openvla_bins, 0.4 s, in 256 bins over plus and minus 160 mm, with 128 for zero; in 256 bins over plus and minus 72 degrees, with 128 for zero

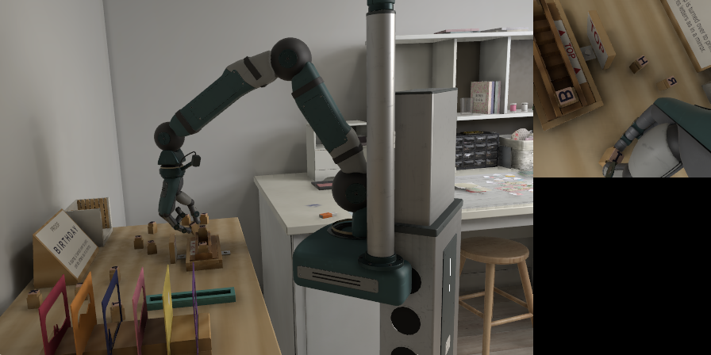R -197 124 1249, 55 70 46, -65 70 -30, 7, tips 16 30 123, 16 62 125, 7 44 65. Base. Camera 1204, -4 -98 -19

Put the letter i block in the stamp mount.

128 127 128 128 128 128 0 128 128 128 128 128 128 128 128 127 128 128 128
